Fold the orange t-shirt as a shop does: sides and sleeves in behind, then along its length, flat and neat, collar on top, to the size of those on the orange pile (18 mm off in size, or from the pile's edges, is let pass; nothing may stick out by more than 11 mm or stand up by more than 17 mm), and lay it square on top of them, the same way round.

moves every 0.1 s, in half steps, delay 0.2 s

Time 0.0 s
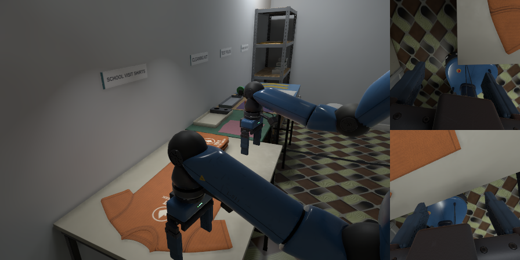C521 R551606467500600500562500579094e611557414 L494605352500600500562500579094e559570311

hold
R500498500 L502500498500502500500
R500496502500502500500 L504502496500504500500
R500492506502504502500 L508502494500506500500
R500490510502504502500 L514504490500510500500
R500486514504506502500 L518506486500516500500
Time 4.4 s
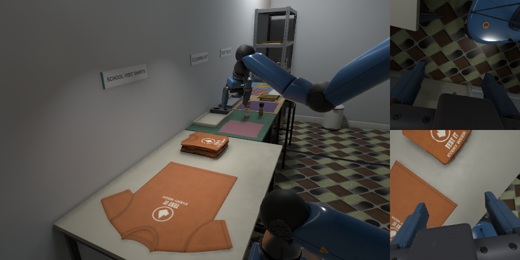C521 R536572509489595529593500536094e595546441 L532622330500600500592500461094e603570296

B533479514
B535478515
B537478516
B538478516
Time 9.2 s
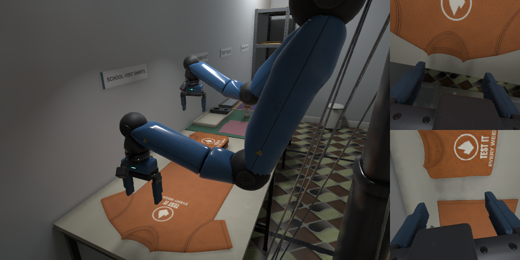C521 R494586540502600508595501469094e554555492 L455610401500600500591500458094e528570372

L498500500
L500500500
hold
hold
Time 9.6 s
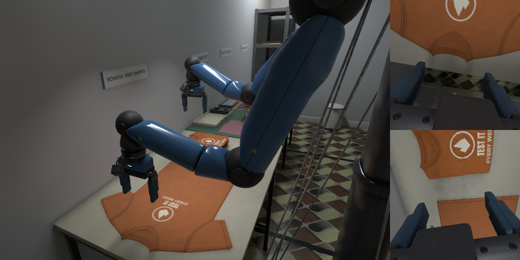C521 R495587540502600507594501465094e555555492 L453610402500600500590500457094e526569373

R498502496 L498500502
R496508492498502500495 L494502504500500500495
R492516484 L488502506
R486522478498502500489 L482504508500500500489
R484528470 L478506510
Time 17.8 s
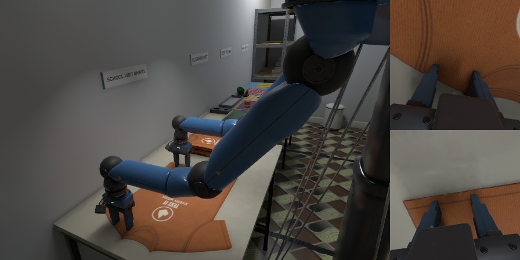C521 R477650510500600500590500457050e551584480 L430650413500600500590500457052e504584383

L502508500
hold
hold
hold
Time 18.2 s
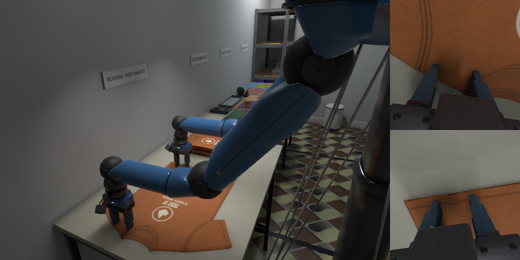C521 R477650510500600500590500457046e551584480 L430650413499600500590501457047e504584383

R498504500500500500495 L500506498500500498495
hold
L500508500500500500500
hold
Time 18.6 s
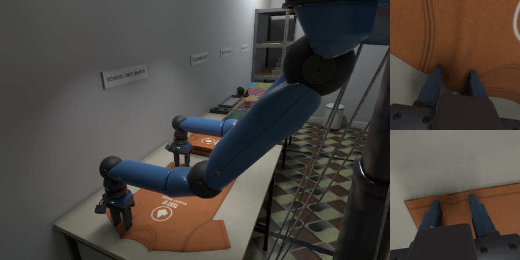C521 R477650510500600500590500457046e551584480 L430650413500600500590500457041e503584383

L500506500
R500506500
R500506500500500500496 L500506500500500500496
R500504500
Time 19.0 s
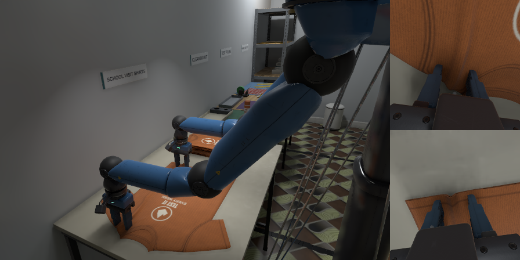C521 R477650510500600500590501457041e551584480 L430650413500600500590500457041e504584383

L500508500
hold
hold
hold
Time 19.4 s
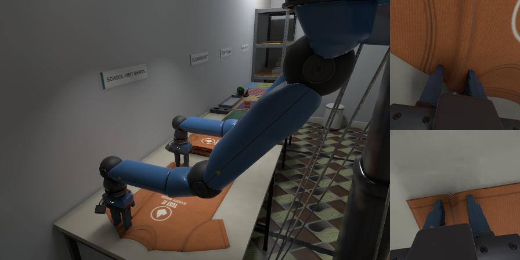C521 R477650510499600500590501457038e551584480 L430650413500600500590500457038e504584383

R500506500
L502506500
hold
hold
R500504500
L500508500
hold
hold
hold
R500506500 L500506500
hold
hold
hold
R500504500
hold
hold
R500506500
hold
hold
R500504500
hold
hold
R500506500
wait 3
R500504500
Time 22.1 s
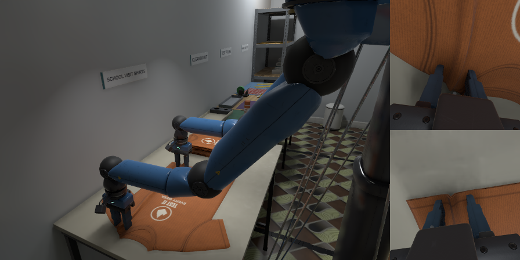C521 R477650510499600500590501457038e551584480 L430650413500600500590500457038e504584383

hold
hold
R500506500
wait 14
R500504500500500500495 L502508500500500500495
hold
R500506500
L500506498
hold
hold
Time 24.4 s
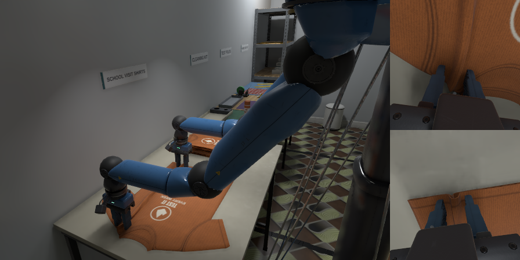C521 R477650510499600500590501457033e551584480 L430650413500600500590500457033e504584383

R500506500498500500495 L500506500500500500495
hold
hold
L502508500
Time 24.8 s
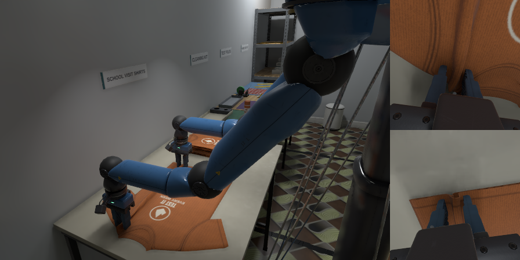C521 R477650510499600500590501457028e551584480 L430650413500600500590500457028e504584383

R498506500500500498495 L502508500500500500495
hold
R500506500500500500500 L500506500
hold
R500506500500500500495 L500506500500500498495
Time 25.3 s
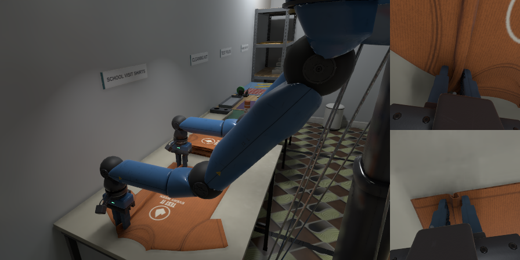C521 R477650510500600500590500457023e550584480 L430650413499600500590501457023e504584383

hold
hold
hold
R500506500500500500495 L500506500500500500496
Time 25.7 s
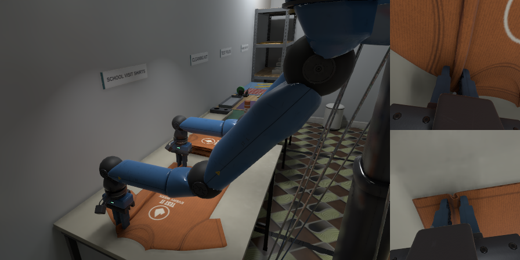C521 R477650510500600500590500457018e551584480 L430650413500600500590500457018e504584383

hold
L500508500500500500497
hold
R500508500500500498496 L502506500498500500497
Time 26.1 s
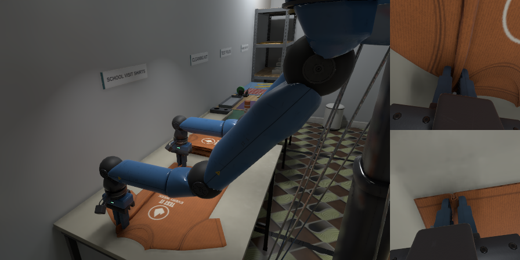C521 R477650510499600500590501457014e551584480 L430650413500600501590500457012e504584383

hold
R500506500
hold
R500506500500500500497 L500508500500500500497
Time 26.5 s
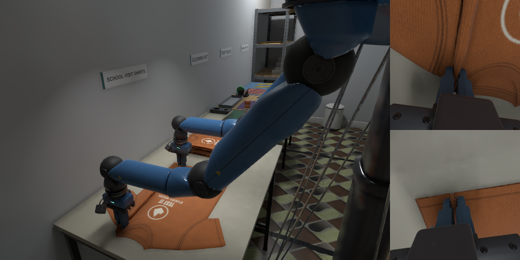C521 R477650510500600500590500457010e550584480 L430650413500600500590500457009e504584383

hold
L502506498500500498500
R500504500
hold
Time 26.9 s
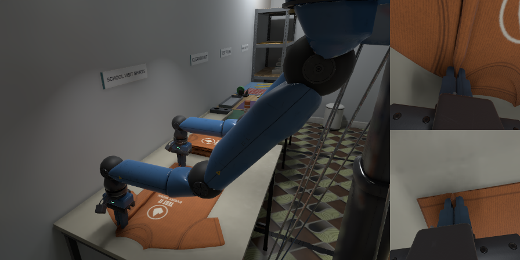C521 R477650510500600501590501457006e550584480 L430650414500600500590500457005e504584383

R502506500 L502508498500500500490
hold
L502506498
R500504500
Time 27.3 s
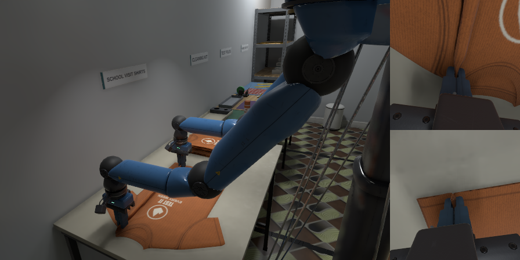C521 R477650510500600501590501457006e550584480 L430650413499600500590501457004e504584383

hold
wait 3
L500508500
hold
L502506498
